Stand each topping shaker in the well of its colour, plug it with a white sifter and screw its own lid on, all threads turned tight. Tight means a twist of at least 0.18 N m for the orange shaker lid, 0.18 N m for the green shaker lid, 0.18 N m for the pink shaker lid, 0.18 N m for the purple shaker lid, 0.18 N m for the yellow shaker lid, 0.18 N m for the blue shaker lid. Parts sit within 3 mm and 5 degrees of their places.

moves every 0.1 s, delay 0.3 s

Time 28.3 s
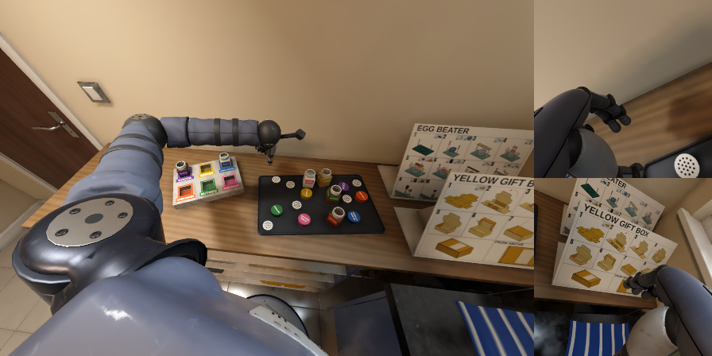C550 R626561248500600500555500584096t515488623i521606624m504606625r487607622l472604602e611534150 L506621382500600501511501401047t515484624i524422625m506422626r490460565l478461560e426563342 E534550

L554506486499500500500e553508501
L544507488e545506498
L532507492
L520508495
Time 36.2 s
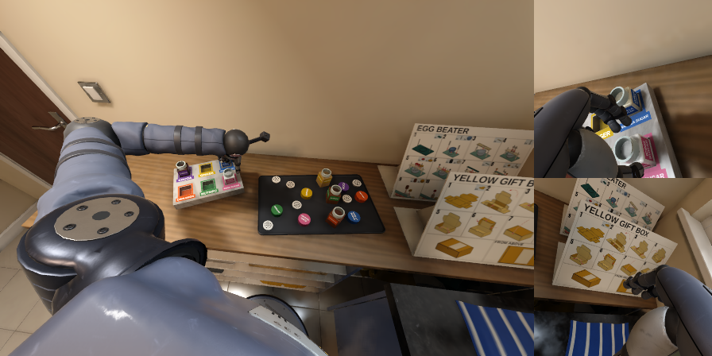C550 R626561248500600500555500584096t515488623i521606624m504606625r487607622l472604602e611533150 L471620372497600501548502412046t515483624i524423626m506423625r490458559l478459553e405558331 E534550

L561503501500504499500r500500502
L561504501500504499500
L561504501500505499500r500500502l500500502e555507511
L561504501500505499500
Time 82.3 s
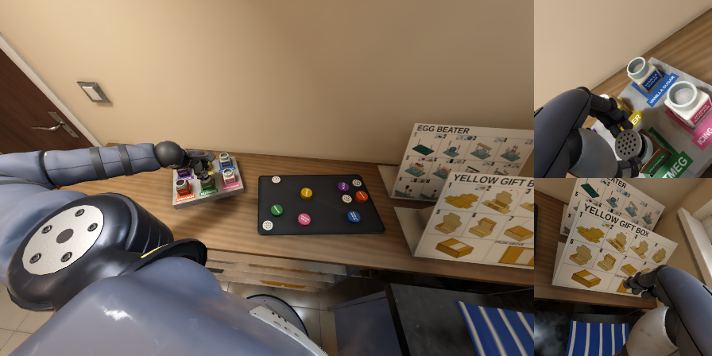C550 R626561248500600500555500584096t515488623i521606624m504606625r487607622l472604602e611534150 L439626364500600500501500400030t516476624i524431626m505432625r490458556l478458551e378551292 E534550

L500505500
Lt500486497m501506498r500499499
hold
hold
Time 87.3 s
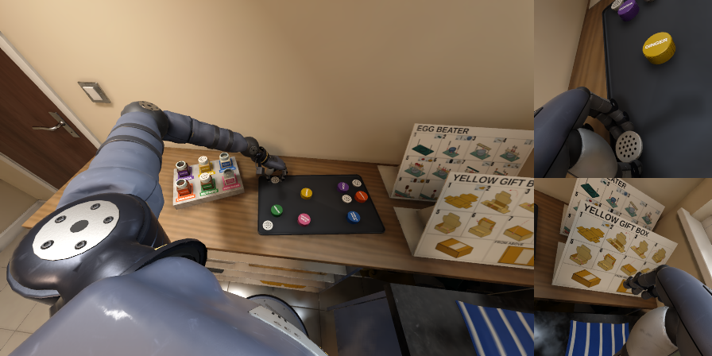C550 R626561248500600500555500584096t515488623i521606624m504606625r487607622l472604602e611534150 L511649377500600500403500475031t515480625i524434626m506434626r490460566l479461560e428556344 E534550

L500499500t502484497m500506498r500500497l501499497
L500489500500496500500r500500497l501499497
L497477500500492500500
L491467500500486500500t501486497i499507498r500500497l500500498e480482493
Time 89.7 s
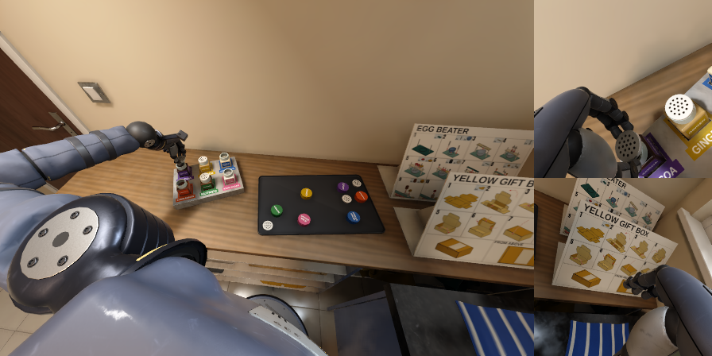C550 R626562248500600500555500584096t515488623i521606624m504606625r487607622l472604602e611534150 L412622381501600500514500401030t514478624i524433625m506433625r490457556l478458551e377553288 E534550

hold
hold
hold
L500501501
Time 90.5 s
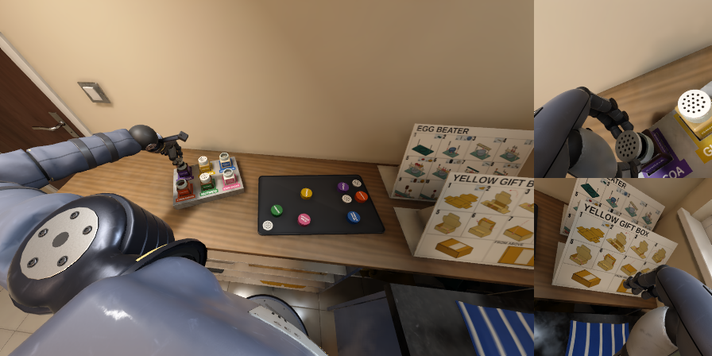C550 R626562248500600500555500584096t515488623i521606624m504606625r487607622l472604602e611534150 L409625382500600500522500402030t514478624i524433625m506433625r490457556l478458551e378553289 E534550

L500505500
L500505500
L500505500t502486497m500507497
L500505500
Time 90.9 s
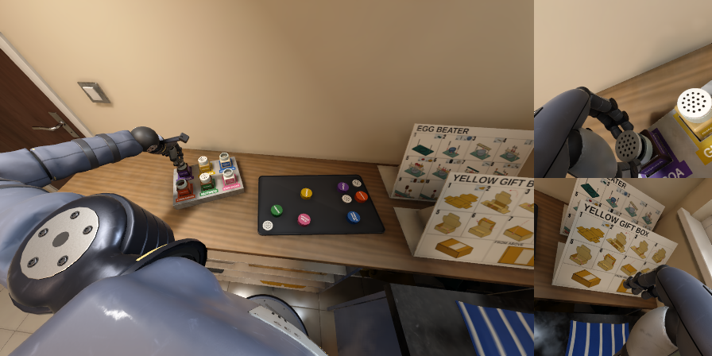C550 R626562248500600500555500584096t515488623i521606624m504606625r487607622l472604602e611534150 L409627382500600500522500402030t514478624i524433625m506433625r490457556l478458551e378553290 E534550

L500505500
L500504500
hold
hold
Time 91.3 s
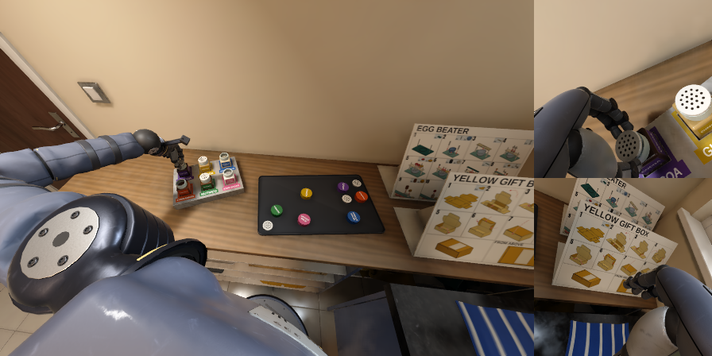C550 R626562248500600500555500584096t515488623i521606624m504606625r487607622l472604602e611534150 L409629382500600500522500402030t515478624i524433625m506434625r490457556l478458551e378553291 E534550

hold
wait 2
L500501499t501492499i500503500m500503499
L500500500500500500500t500499500i500501500m500501500
Lt500501500i500499500m500499500
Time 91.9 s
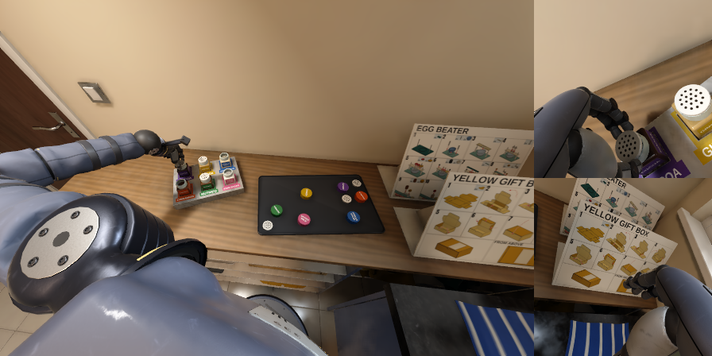C550 R626562248500600500555500584096t515488623i521606624m504606625r487607622l472604602e611534150 L409629383500600501522501402030t515479624i524434625m506434624r490457556l478458551e378553292 E534550

L500499500t500503500i500498500m500497500
L504491500t500503500i500496500m500496500
L510482502t500506500i500492500m500491500r500501502l500501501
L524481506t500503500r500502504l500501504
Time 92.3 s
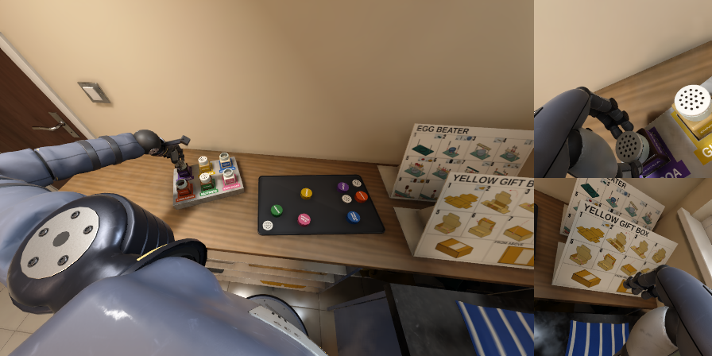C550 R626562248500600500555500584096t515488623i521606624m504606625r487607622l472604602e611534150 L409629382500600501522501402033t515481625i524432625m506433625r490457556l478458551e378552291 E534550

L539485509t500501500i500495500r500503505l500501503
L550492513t500499500r500501506l501501505
L558499515i500499500l500500503
L561504516500499500500t500499500m500499501r500499503l500500503
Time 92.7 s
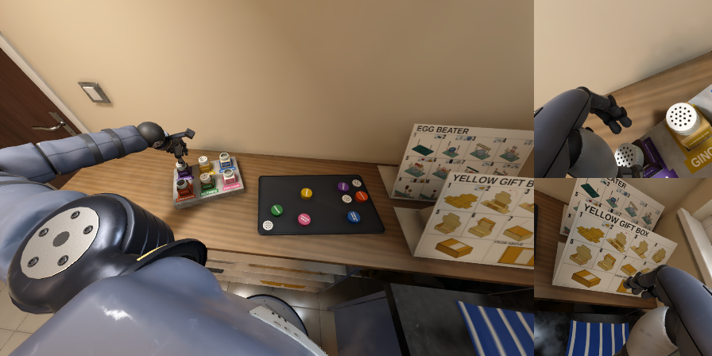C550 R626561248500600500555500584096t515488623i521606624m504606625r487607622l472604602e611534150 L417622384500600501522501402046t515485625i524425625m506424625r490458559l478459553e379552293 E534550

L561506515r500500502
L560506515l500500501
L560507514r500501501l501500501e543494546
L556513513r500501501l501501502e546496542
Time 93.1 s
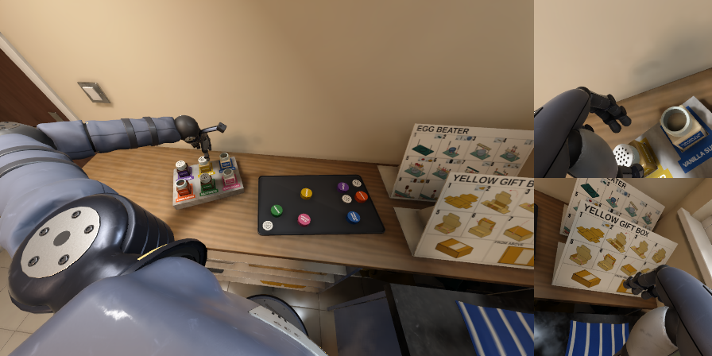C550 R626562248500600500555500584096t515488623i521606624m504606625r487607622l472604602e611534150 L442622391500600501523501403046t515484625i524423625m506423625r490459564l478460557e388549312 E534550

L551519512e546500536
L539526509e541504527
L527529507500499500500
L513526504
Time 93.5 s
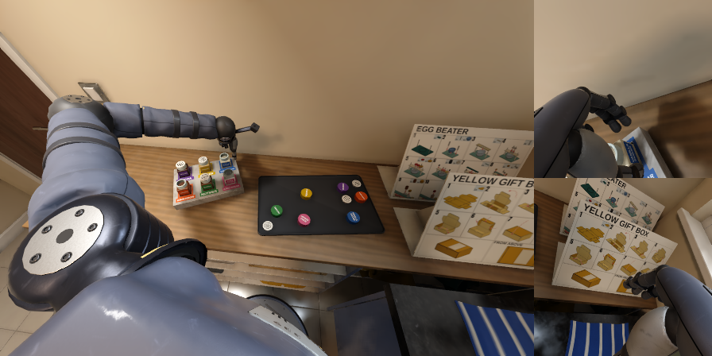C550 R626562248500600500555500584096t515488623i521606624m504606625r487607622l472604602e610533150 L467628397500600501523501403046t515484625i524423625m506422626r490460565l479460559e406547332 E534550

L505520501
L500511500
hold
hold
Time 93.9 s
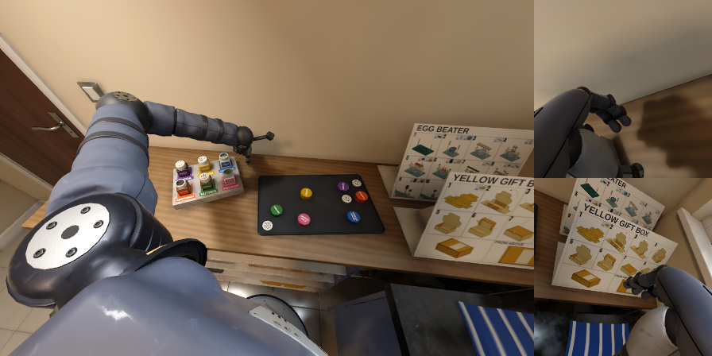C550 R626561248500600500555500584096t515488623i521606624m504606625r487607622l472604602e610534150 L477639399499600500524500403046t515484625i524423625m506422626r490460566l479461559e421550341 E534550

hold
hold
hold
L500500500 B500500497
B500500487
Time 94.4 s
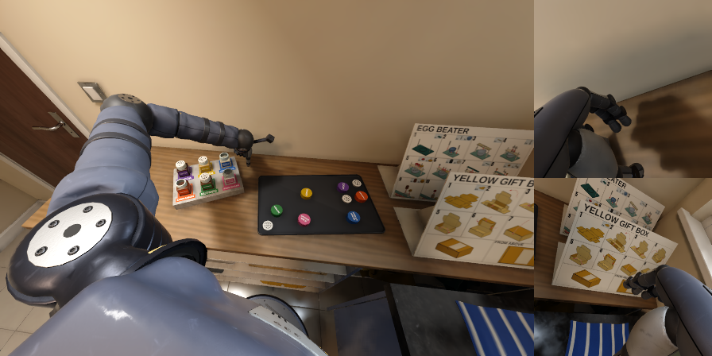C550 R626561248500600500555500584096t515488623i521606624m504606625r487607622l472604602e611534150 L478640400500600501524501403046t515484625i524423625m506422626r490460566l479461559e422551342 E534550

B500500473
R501500498 L502499499 B500500459
L503499499 B500500448
B500500439
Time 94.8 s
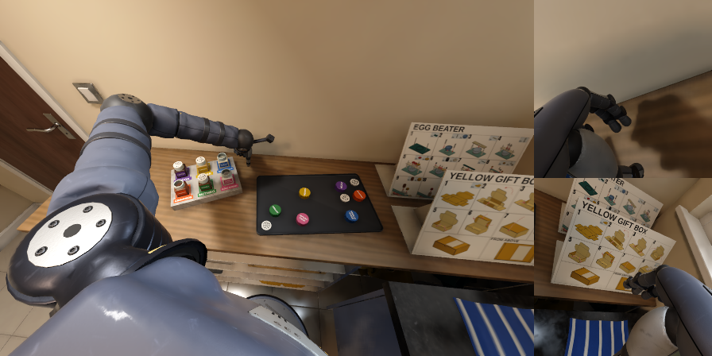C550 R626561248500600500555500584096t515488623i521606624m504606625r487607622l472604602e612534151 L478641399500600500524500403046t515484625i524423625m506422626r490460566l479461559e421551341 E534550

R501500499 B500500433
R500500499 L500500500 B500500429
B500500427
B500500428
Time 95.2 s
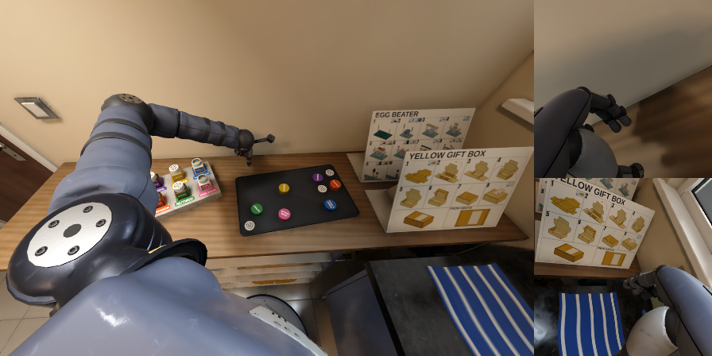C550 R626561248500600500555500584096t515488623i521606624m504606625r487607622l472604602e612533152 L478640400500600501524501403046t515484625i524423625m506422626r490460566l479461559e419551340 E534550

B500500432
B500500438
B500500447
B500500459
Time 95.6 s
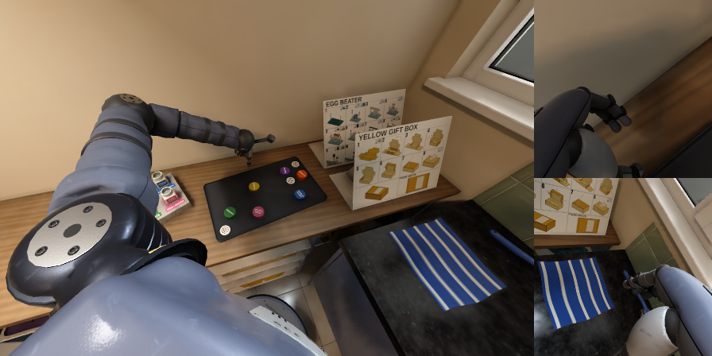C550 R626561248500600500555500584096t515488623i521606624m504606625r487607622l472604602e612533152 L478640400500600500524501403046t515484625i524423625m506422626r490460566l479461559e419551340 E534550

L498500500 B500500472
R499499502 B500500485
L498500500
hold
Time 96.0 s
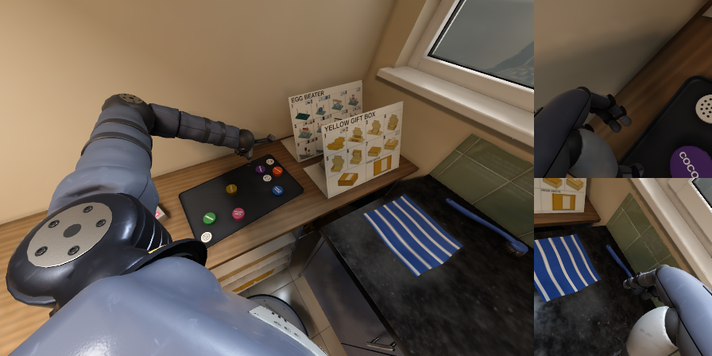C550 R626562248500600500555500584096t515488623i521606624m504606625r487607622l472604602e611533151 L478640400500600501524501403046t515484625i524423625m506422626r490460566l479461559e421551342 E534550

hold
L500500500
R500501500
hold
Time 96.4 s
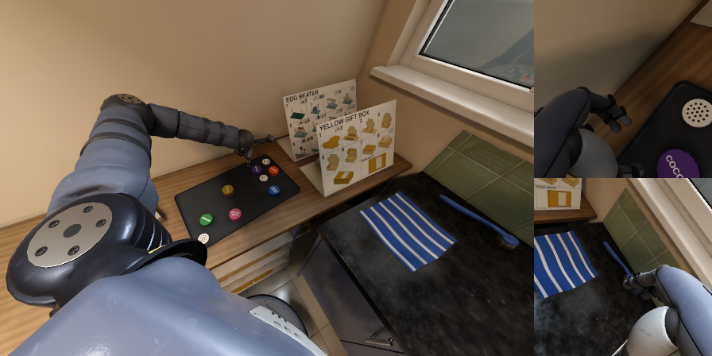C550 R626561248500600500555500584096t515488623i521606624m504606625r487607622l472604602e611534149 L478640399500600500524501403046t515484625i524423625m506422626r490460566l479461559e422551342 E534550

hold
hold
L508500502
L518499505
L528498507
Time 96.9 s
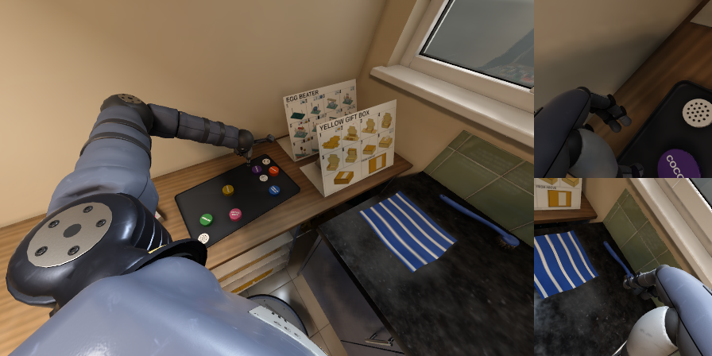C550 R626562248500600500555500584096t515488623i521606624m504606625r487607622l472604602e611534150 L478640399500600501524501403046t515484625i524423625m506422626r490460566l479461559e422551342 E534550

L533499509500499500500
L535500509
L532502508
L523505506
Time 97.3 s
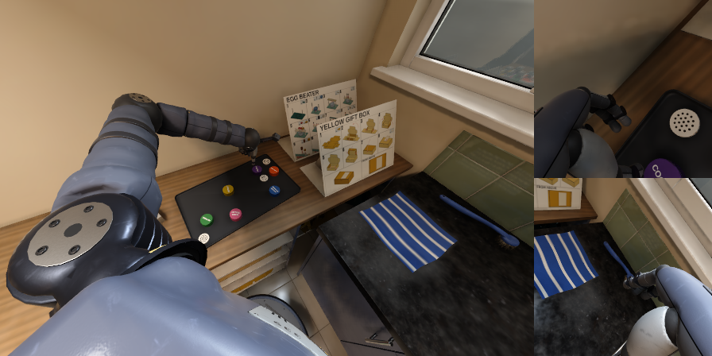C550 R626561248500600500555500584096t515488623i521606624m504606625r487607622l472604602e611534150 L485640401500600501524501403046t515484625i524423625m506422626r490460566l479461559e428552344 E534550

L514507504e517504503
L506505502e510500502
hold
hold
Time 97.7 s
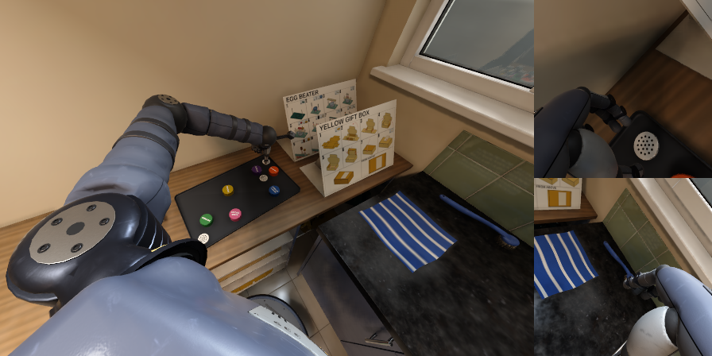C550 R626562248500600500555500584096t515488623i521606624m504606625r487607622l472604602e610534150 L498641405500600500525500403046t515484625i524423625m506422626r490460566l479461559e441554348 E534550

hold
L499505499
L499510499
L500513499
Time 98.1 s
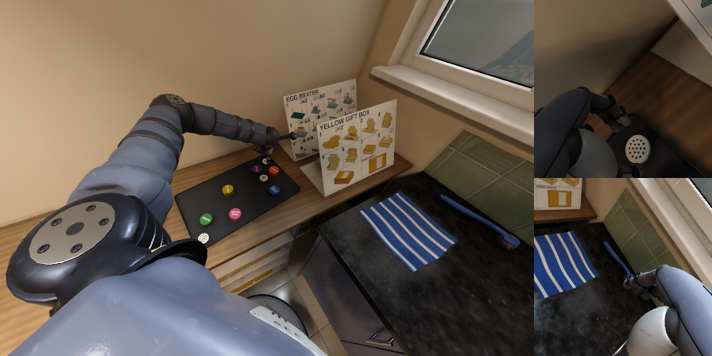C550 R626561248500600500555500584096t515488623i521606624m504606625r487607622l472604602e611534150 L500642406500600500525500403046t515484625i524423625m506422626r490460566l479461559e443554348 E534550

L500512500
L500510500
L500507500
L500503500
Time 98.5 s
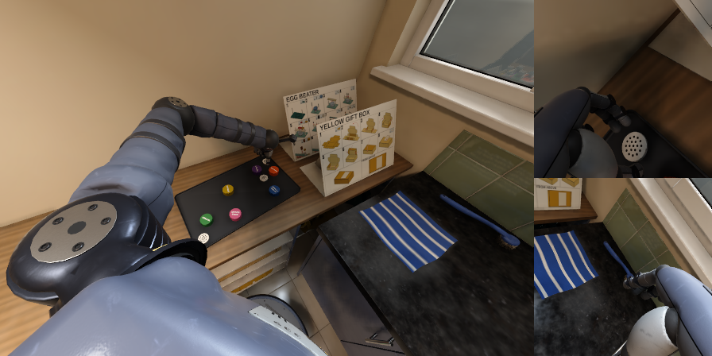C550 R626561248500600500555500584096t515488623i521606624m504606625r487607622l472604602e611534150 L500646405500600500525500403046t515484625i524423625m506422626r490460566l479461559e444556348 E534550

hold
hold
Lt500495500i500505500m500506500
hold
